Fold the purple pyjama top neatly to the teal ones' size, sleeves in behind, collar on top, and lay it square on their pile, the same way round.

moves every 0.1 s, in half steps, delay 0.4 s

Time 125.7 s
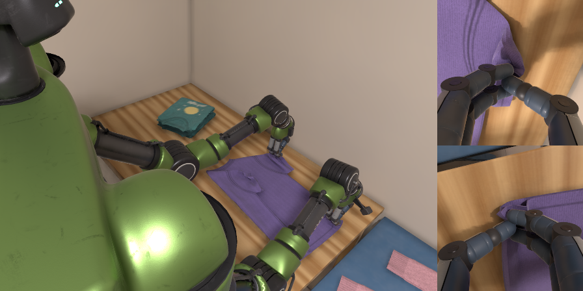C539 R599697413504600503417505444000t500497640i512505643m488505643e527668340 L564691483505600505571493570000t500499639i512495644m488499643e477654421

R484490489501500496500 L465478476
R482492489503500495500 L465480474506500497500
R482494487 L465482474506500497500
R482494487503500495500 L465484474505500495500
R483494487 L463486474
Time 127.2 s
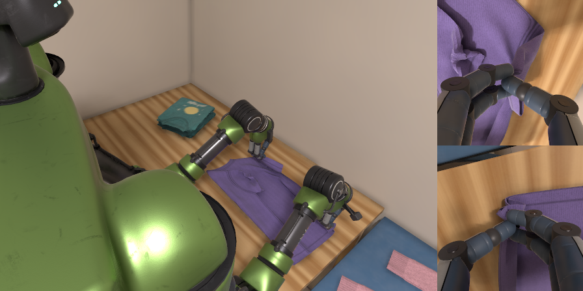C539 R591694407512599508418515445000t500497640i512505643m488505644e518675333 L545683469514598514569480569000t500499639i512495644m488499643e461672409

hold
hold
hold
L500500500
L500500502
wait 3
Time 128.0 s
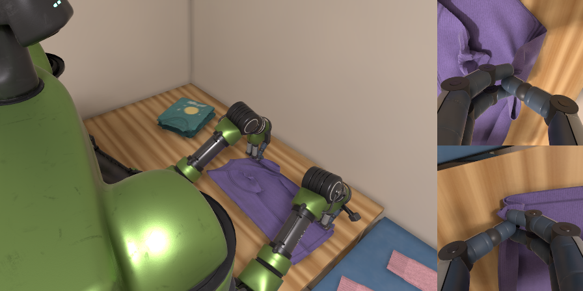C539 R590694406512599508418515445000t500497640i512505644m488505644e517676332 L544683468514598515569479569000t500499639i512495644m488499643e459673408

R498498498502500498500 L497498496
R497498496 L493500495
R495500495 L486500490502500498500
R491500493502500498500 L479502485504500497500
R488502492502500498500 L474504480503500495500
R486500490503500495500 L470506477505500495500
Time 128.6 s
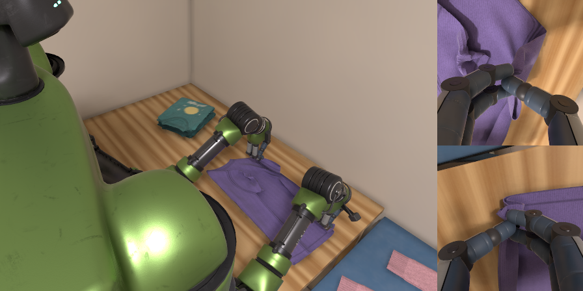C539 R590694406513599509418515445000t500497640i512505644m488505644e517676332 L544683468514598515569479569000t500499639i512495644m488499643e459673408

R486500488503500495500 L467508473
R486502488503500495500 L465508474505498495500
R486502488503500495500 L465510474
R486504488 L467512475505498495500
R486504488503500495500 L467514475
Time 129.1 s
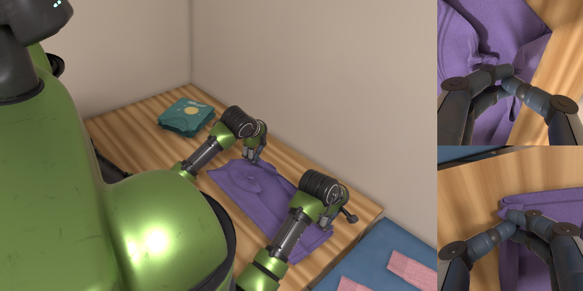C539 R589694405515598510418518445000t500497640i512505644m488505644e515677330 L540684465516597517569476569000t500499639i512495644m488499643e455676405

R486504488503500495500 L468516477505500495500
R486506488503500495500 L468518477505500495500
R486506490503500495500 L470520477505500495500
R486506490503500495500 L470522477505500495500
R486508490 L472524478505500495500
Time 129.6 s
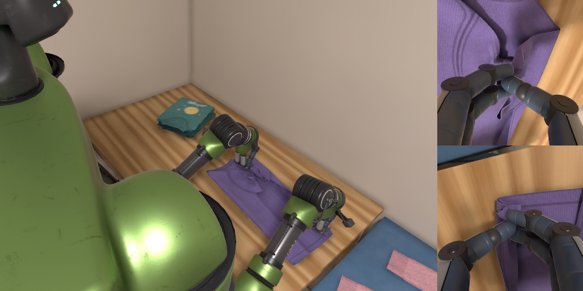C539 R587695403517598512419521445000t500497640i512505644m488505644e512679327 L534687461519596520567473569000t500499639i512495644m488499643e448680400

R486506492503500495500 L472522480
R488506492 L475520482503500495500
R491504493i500483491 L479516485
R493502495502500498500 L486512490
R495502497
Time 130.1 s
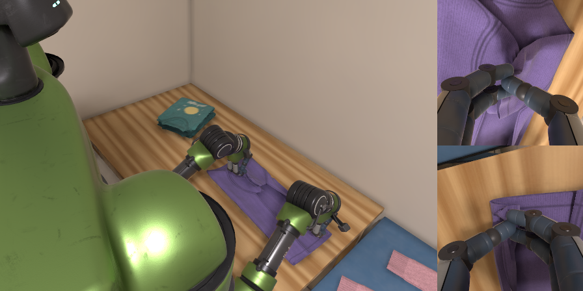C539 R584696402520597514420524446000t500497640i512505644m488505644e509681323 L529691457522595523566468568000t500499639i512495644m488499643e439684395

hold
hold
hold
hold
L497498496502498500500
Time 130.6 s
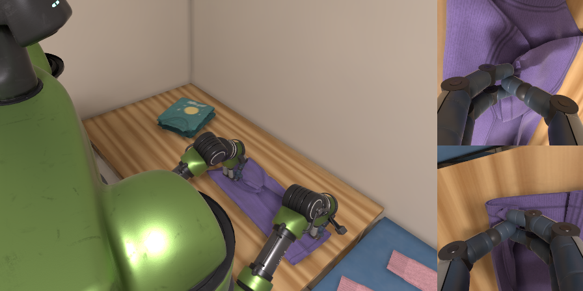C539 R583697401522596515420526446000t500497640i512505644m488505643e507682321 L526694455524594524566466567000t500499639i512495644m488499643e434685392

L495500495
L494500491502498498500
L492502487502498498500
R500500498 L489504486502498498500
L487504484
L487504482502498498500
L486504480502498498500
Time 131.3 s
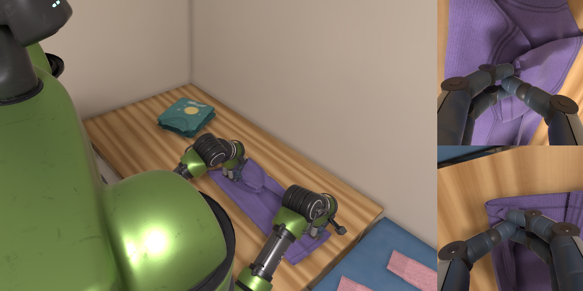C539 R583697401522596515420526446000t500497640i512505644m488505643e507682321 L526694454524594525565466568000t500499639i512495644m488499643e433685391

R500500498 L486504480504496497500
L487504482
L487506482
R498500498 L489504484502498500500
L491502485
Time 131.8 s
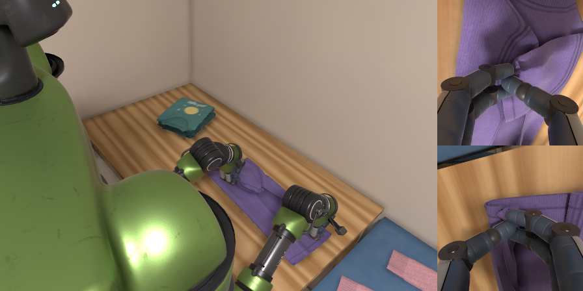C539 R583698401522596515420526446000t500497640i512505644m488505643e507682321 L524695451525593526564464568000t500499639i512495644m488499643e429686389

R498500498 L494502489502498498500
hold
hold
L498498498500500500500
hold
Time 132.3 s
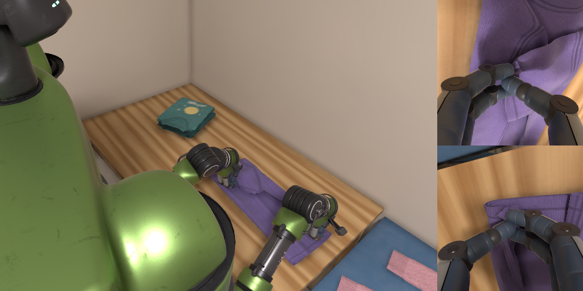C539 R583698401522596515420526446000t500497640i512505644m488505643e507682321 L522696448525593528562463569000t500499639i512495644m488499643e426687387

hold
hold
R497498496 L498498498
R495496497t500512494i500489495m500489495 L495498497t500489494i500513493m500509495
R495496495t500498501i500501500m500501500 L493496495t500505502i500499499m500496501
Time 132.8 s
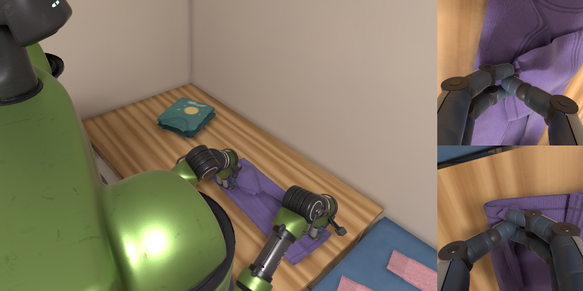C539 R583698401522596515420526446000t500497640i512505644m488505643e507682321 L521696448525593528562462569000t500499639i512495644m488499643e425687386

R495494495t500487505i500510503m500510503 L493496495t500514506i500492502m500489504
R495494495t500483506i500514503m500514503 L493496495t500521506i500486502m500485503
R493494495i500511502m500510502 L495496495t500514505i500491502m500490502
R493494495t500491502i500509501m500508501 L495496495t500511502i500491501m500490501
R493496495t500497500i500504500 L493494495t500504500i500496500m500495500
R493496493t500495499i500505500m500506500 L493494495t500507500i500493500m500492500
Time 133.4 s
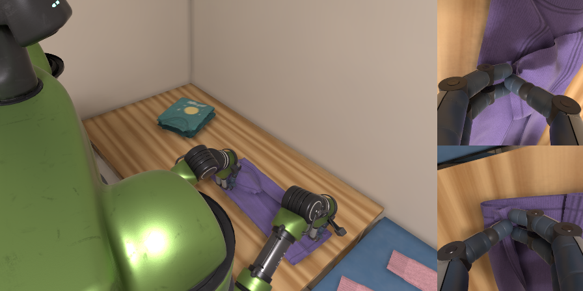C539 R583698400522596515420526446001t500491643i512509645m488510645e506683321 L521695447525593528562462569000t500506643i512492645m488493645e425687386

R493494493m500504500 L493494495m500495500
R490490492498500502500 L493492493498500502500
R488486490 L492486491497500505500
R488480490496500503500 L490480492493500505500
R486476488496500503500 L490474492493500505500
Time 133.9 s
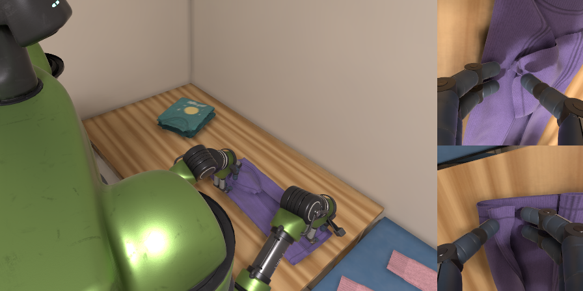C539 R582697399522596515420526446026t500478646i512521647m488521647e506683320 L520695447525593528562462569025t500522646i512480646m488480646e424687386

R486472488497500505500 L490470492493500505500
R486468488 L490468492493500507500
R488464490499500504500 L490466492493500507500
R488462490497500505500 L491464493493500507500
R488462490 L491460493493500505500
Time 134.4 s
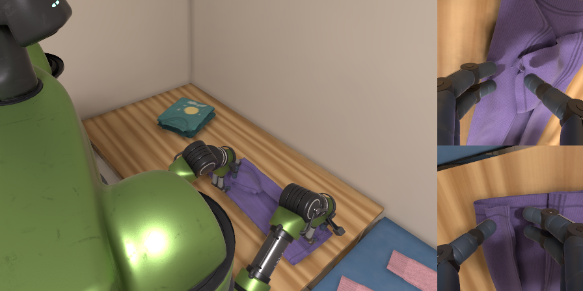C539 R580694397520597513420524446030t500476645i512523647m488523647e506683320 L518692445523594525563466570030t500524646i512477646m488478647e425687386

R488460490497500505500 L491460493493500505500
R488460490497500505500 L491458493493500505500
R488458490 L491458493493500507500
R488460492497500505500 L493460495493500507500
R490462492 L493462495493500507500
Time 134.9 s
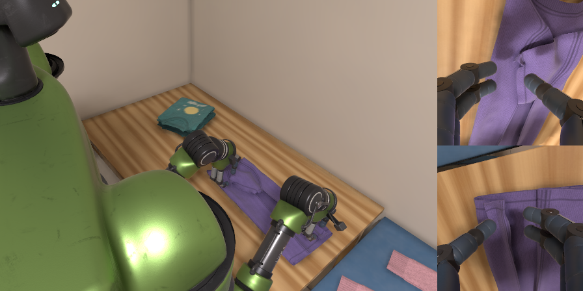C539 R577688396518598512419521445030t500476645i512523647m488523647e507682322 L517686444519596521564472571030t500524646i512477646m488478647e430686389

R491468493 L495468495
R495476495 L495476495
hold
R497492496 L498492498498500500500
hold
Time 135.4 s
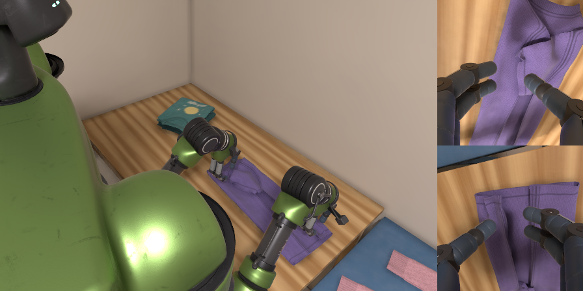C539 R575680394515598510419518445030t500476645i512523647m488523647e509681324 L515678443515597517565477572030t500524646i512477646m488478647e436685392

hold
hold
R498498500 L498498498
R498488500e503492506 L498488498e504492501
R498472500e503474506 L500472498e504476501
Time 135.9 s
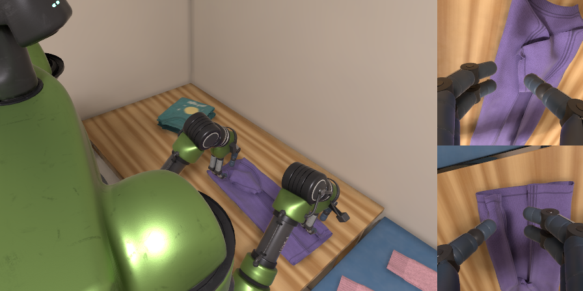C539 R575678394515598510418518445030t500476645i512523647m488523647e510680326 L515676443514598516565479573030t500524646i512477646m488478647e439684393

R498452498e505456505 L500452498e507458503
R498436498e505444507 L500436498e509444505
R498430498e505438507 L498430498e509440505
R500432498e505438507 L498432498e507440503
R500440498e503440504 L498440498e502440502
R500456498e497446496 L498456500e493446497
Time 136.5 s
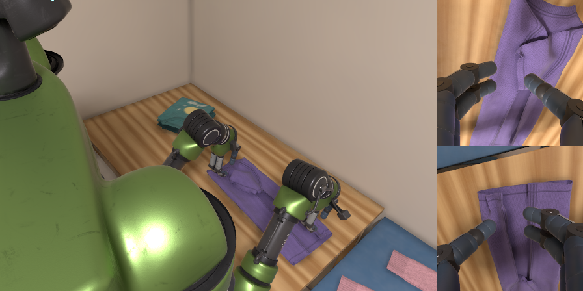C539 R575675394515598510418518445030t500476645i512523647m488523647e510678326 L515673443514598515565479573030t500524646i512477646m488478647e439681393

hold
R498488498
hold
hold
L500498498
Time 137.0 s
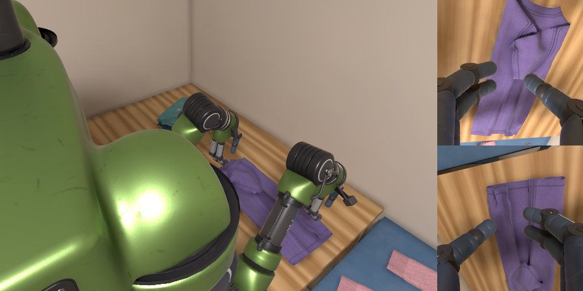C539 R575663394515598510418518445030t500476645i512523647m488523647e511667327 L515661443514598515565479573030t500524646i512477646m488478647e440670394

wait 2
L500498498t500507500i500492500m500492500
L502498498500496500500t500516500i500484500m500484500
L506500497500492500500t500523500i500477500m500476500
L509500494498486500500t500526500i500473500m500473500
L513502494498482500500t500527500i500472500m500472500
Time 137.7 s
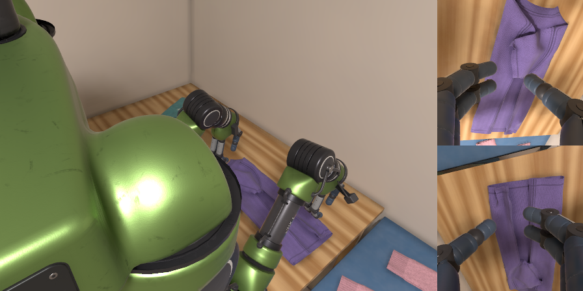C539 R575662394515598510418518445030t500476645i512523647m488523647e510664326 L515660443514598515565479573030t500524646i512477646m488478647e439668393

L517504491496476501500t500523499i500477499m500476499
L523508490496472501500t500515499i500485499m500485499
L526510487494468501500
L529512489494464501500i500497500
L528514487494462501500
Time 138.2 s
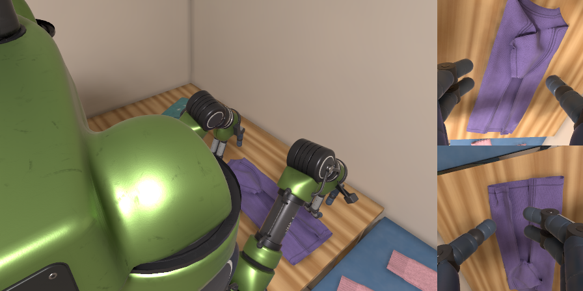C539 R575662394515598510418518445030t500476645i512523647m488523647e510664326 L516660442513598516561480576090t500554646i512447647m488447647e441668393

L529518489496462501500
L528520487496464501500
L529522489496464501500
L528524487494464501500
L529526489494462499500
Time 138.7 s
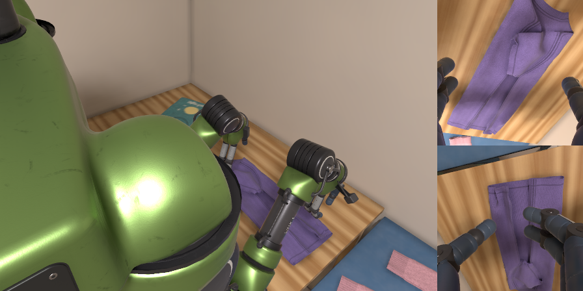C539 R575662394515598510418518445030t500476645i512523647m488523647e510664326 L521662440509599514544483588120t500569645i512432646m488432647e446666393

L527528489494462499500
L529530489494462499500
L529532489494462501500
L529534489494464501500
L529536489496464501500
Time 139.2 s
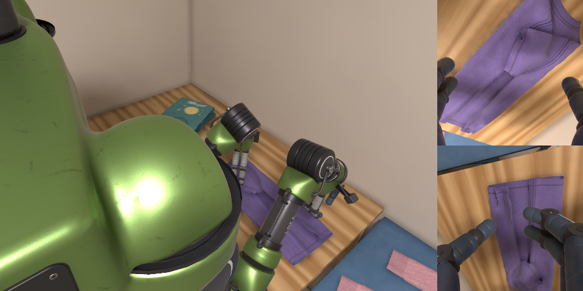C539 R575662394515598510418518445030t500476645i512523647m488523647e510664326 L527667438505599513522487597120t500569645i512432646m488432647e452664393

L526538487496464501500
L528538487496462501500
L526538487494462501500
L529538489494462501500
L527538489494464501500
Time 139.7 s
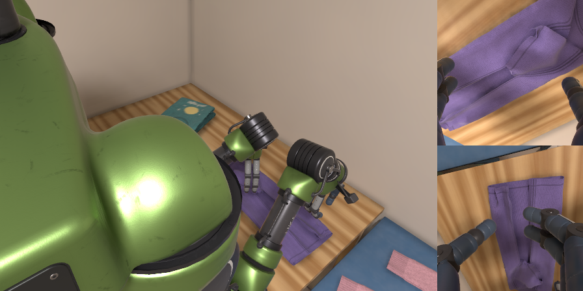C539 R575662394515598510418518445030t500476645i512523647m488523647e510664326 L532673436502600510498490600120t500569645i512432646m488432647e458661394

L527538489494464501500
L525540490494466499500
L523538490496468499500
L519538493496472499500
L515536493496478501500
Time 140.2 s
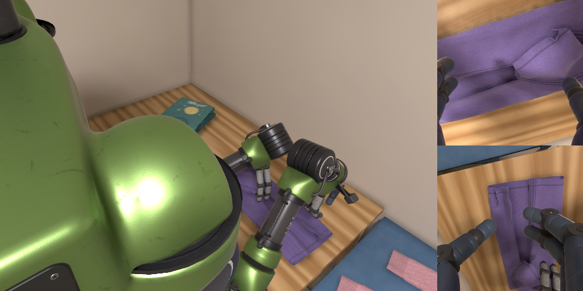C539 R575662394515598510418518445030t500476645i512523647m488523647e510665326 L538681434500600507473494596120t500569645i512432646m488432647e464658394

L511534496498484500500
L508532497498490500500
L504530497
L502528498
L500524498
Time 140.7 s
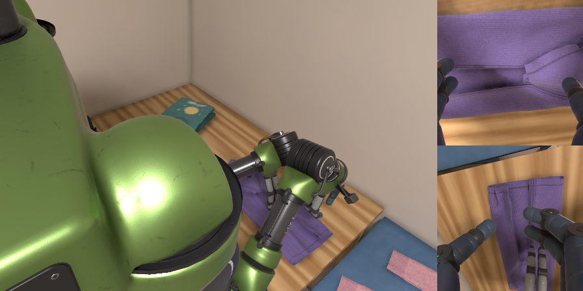C539 R575662394515598510418518445030t500476645i512523647m488523647e510665326 L542689432499600503455497589120t500569645i512432646m488432647e469654395

L498522498
L498518498
L498516500
L498512500
hold
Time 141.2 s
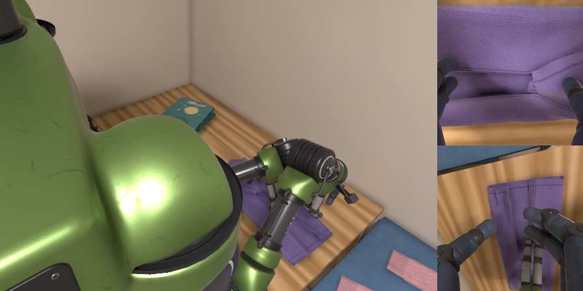C539 R575662393515598510418518445030t500476645i512523647m488523647e510665326 L544695432498600502451497587120t500569645i512432646m488432647e470654395

hold
hold
hold
L498500498
L498504498
